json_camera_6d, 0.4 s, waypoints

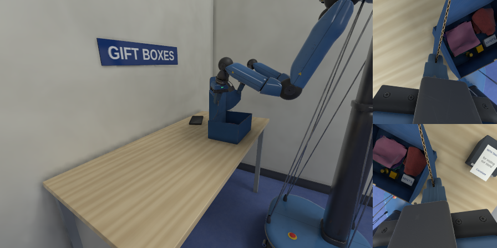R 406 -247 1345, -37 89 27, -5 -31 95, 2. L 179 -135 1030, -10 75 65, 95 -13 29, 2. Base. Camera 471, -4 -95 -31
{"right": {"position": [0.406, -0.247, 1.345], "rotation": [-0.926, -0.342, -0.161, -0.049, -0.313, 0.948], "gripper": 0.002}, "left": {"position": [0.179, -0.135, 1.030], "rotation": [-0.300, -0.646, 0.702, 0.949, -0.127, 0.289], "gripper": 0.002}, "base": [0.000, 0.000, 0.000]}

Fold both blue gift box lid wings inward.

{"right": {"position": [0.403, -0.239, 1.321], "rotation": [-0.907, -0.416, 0.066, 0.209, -0.310, 0.927], "gripper": 0.005}, "left": {"position": [0.202, -0.139, 1.041], "rotation": [-0.514, -0.605, 0.607, 0.836, -0.195, 0.513], "gripper": 0.004}, "base": [0.000, 0.000, -0.001]}
